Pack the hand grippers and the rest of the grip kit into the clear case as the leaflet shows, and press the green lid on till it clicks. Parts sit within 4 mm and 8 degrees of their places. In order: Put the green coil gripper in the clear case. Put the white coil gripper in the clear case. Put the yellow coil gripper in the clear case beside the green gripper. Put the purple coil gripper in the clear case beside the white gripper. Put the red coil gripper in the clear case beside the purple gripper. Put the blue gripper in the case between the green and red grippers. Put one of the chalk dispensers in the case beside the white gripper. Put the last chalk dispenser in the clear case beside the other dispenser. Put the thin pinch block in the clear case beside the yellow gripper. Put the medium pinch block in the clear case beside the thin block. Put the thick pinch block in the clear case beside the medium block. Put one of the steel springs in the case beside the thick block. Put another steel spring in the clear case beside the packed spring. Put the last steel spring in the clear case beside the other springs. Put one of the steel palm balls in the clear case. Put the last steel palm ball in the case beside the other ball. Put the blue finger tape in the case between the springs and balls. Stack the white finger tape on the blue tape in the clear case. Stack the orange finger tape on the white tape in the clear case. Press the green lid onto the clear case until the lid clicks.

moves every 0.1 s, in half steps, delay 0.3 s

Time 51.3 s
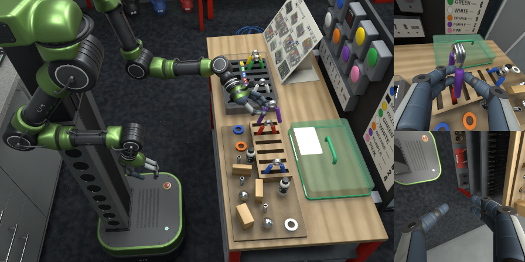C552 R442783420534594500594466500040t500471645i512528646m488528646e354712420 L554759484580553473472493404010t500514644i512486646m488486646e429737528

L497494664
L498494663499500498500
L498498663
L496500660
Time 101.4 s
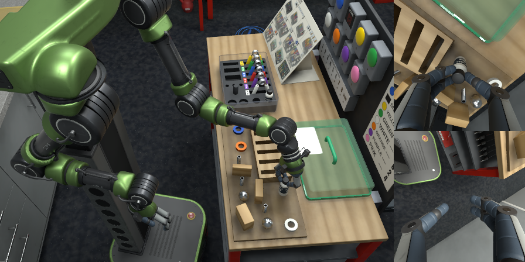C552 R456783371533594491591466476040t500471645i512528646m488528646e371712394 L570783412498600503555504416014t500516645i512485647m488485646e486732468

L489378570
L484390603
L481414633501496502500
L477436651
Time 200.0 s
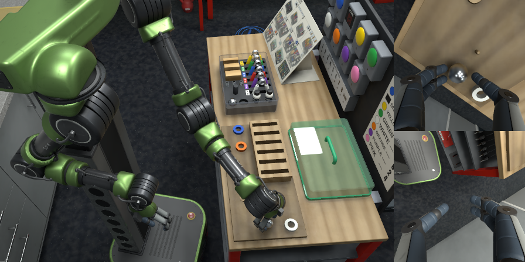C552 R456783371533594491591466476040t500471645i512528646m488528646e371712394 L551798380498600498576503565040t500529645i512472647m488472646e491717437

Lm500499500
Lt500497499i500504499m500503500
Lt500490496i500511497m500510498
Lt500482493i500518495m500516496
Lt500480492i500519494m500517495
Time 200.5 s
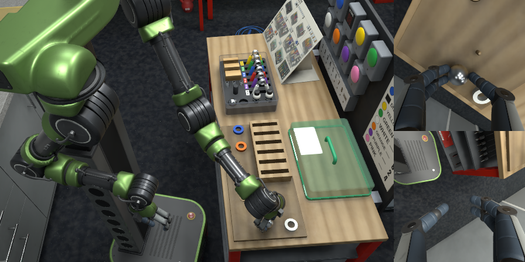C552 R456783371533594491591466476040t500471645i512528646m488528646e371712394 L551799380498600498576503565035t500525645i512474647m488472646e491717437

L498494501
L498476501
L498452504t500481493
L497416517499498498500
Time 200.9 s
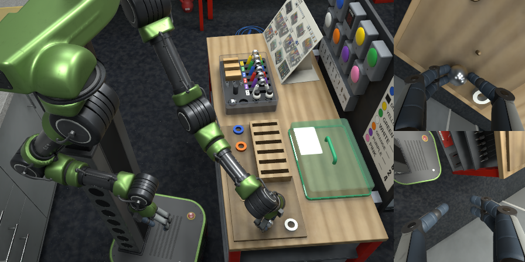C552 R456783371533594491591466476040t500471645i512528646m488528646e371712394 L551799380498600498576503565031t500523644i512475647m488474646e491717437

L496390535496496498500
L492384570494492495500
L489396603492492496500
L486420632492490496500
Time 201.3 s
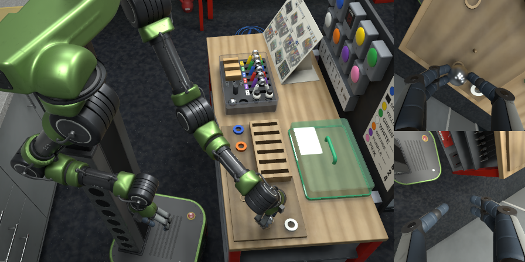C552 R456783371533594492591466476040t500471645i512528646m488528646e371712394 L551787381499600497576503565031t500523644i512475647m488474646e488721441

L485438648491490494500
L486456657491490494500
L486468659489488496500
L484476661489488496500
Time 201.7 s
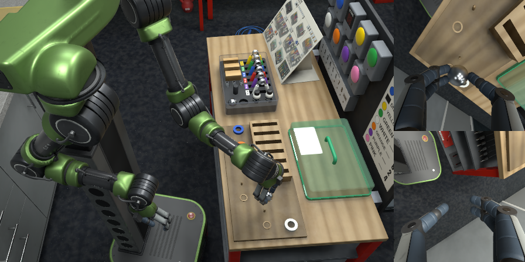C552 R456783371533594492591466476040t500471645i512528646m488528646e371712394 L550772400502600492572504569031t500523644i512475647m488474646e480731457

L484482661489488496500
L483486662488488494500
L484488661488488494500
L484492661488488494500
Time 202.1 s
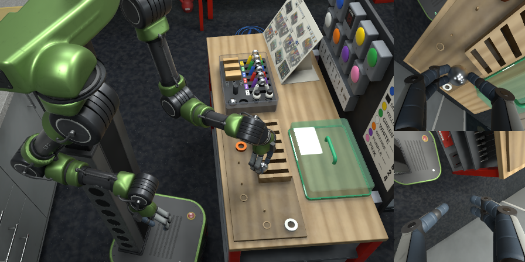C552 R456783371533594491591466476040t500471645i512528646m488528646e371712394 L548768426506599485568507573031t500523644i512475647m488474646e469737475

L484494661488488494500
L484496661488486494500
L483498659488486494500
L485500658488488494500
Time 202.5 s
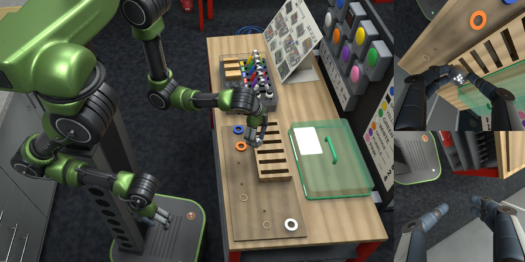C552 R456783372533594491591466476040t500471645i512528646m488528646e371712394 L546766453510597478563511577031t500523644i512475647m488474646e455738486

L485504658488488494500
L485508658489488496500
L486510659489488496500
L488516658489490496500
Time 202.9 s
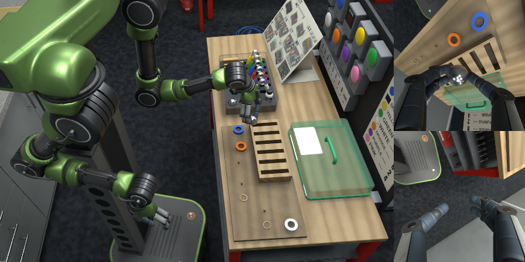C552 R456783372533594491591466476040t500471645i512528646m488528646e371712394 L543766480515595471558516580031t500523644i512475647m488475646e443737486

L488524656490490497500
L487542651490490497500
L489558640492490499500
L491576609493492498500
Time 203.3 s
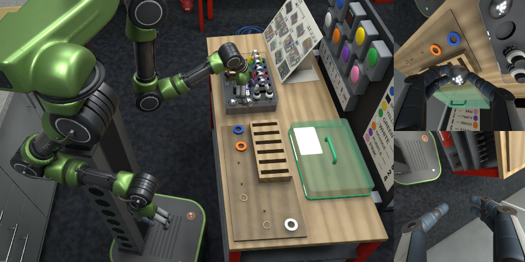C552 R456783372533594491591466476040t500471645i512528646m488528646e371712394 L541769506519592465553520582031t500523644i512475647m488474646e444738480

L493586575494494499500
L495578541t500482494i500519494m500517495
L497560517
L499534506
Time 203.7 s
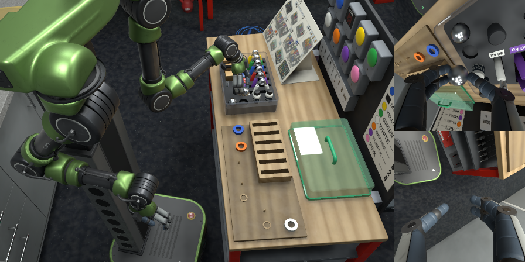C552 R456783372533594491591466476040t500471645i512528646m488528646e371712394 L539780526522590461549524583031t500523644i512475647m488475646e451738481

L500516500
hold
hold
hold
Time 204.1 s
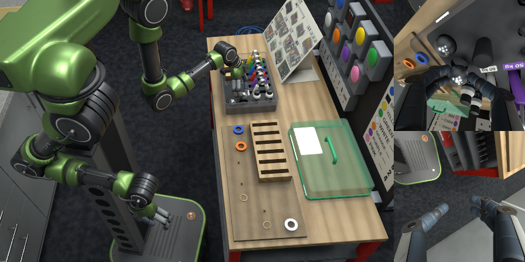C552 R456783372533594491591466476040t500471645i512528646m488528646e371712394 L539788529522589461549525584031t500524644i512476647m488475646e452738481

hold
L499498498
L499498496
hold
L499498496
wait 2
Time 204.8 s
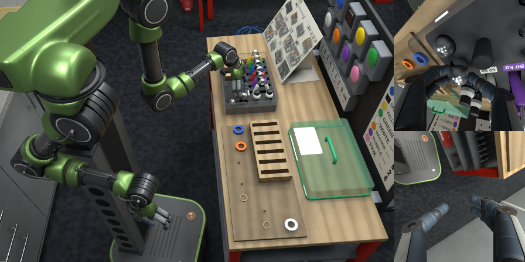C552 R456783372533594491591466476040t500471645i512528646m488528646e371712394 L539788528522590461549525584031t500524644i512476647m488475646e451738481

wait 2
L499500498500500497500
L499502498
L499506498
L500508500
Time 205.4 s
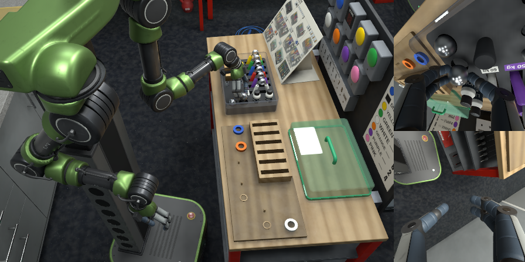C552 R456783372533594491591466476040t500471645i512528646m488528646e371712394 L539788528522589461549524584031t500524644i512476647m488475646e451738481

L500510500
L500510500
L499510498
L499508498
